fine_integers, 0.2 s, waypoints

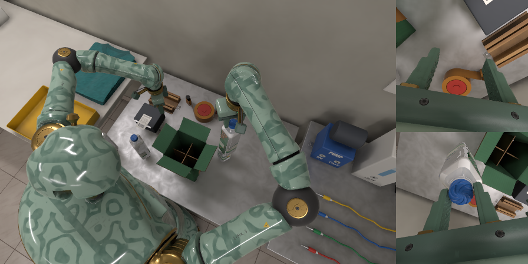R 457 -105 1219, -1 0 -100, -80 60 1, 32. L 437 252 960, -1 -1 -100, 58 81 -2, 60. Base. Camera 147 -249 1887, 29 28 -91, 65 -76 -2
45711,-10526,121868,14003,-28004,-70,3164,43665,25183,96006,-9566,-29831,214,6022,0,0,0

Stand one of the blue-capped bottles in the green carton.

46490,-6188,122515,14648,-27762,-66,2474,46692,21740,97950,-9596,-29864,225,6022,-2,-1,0
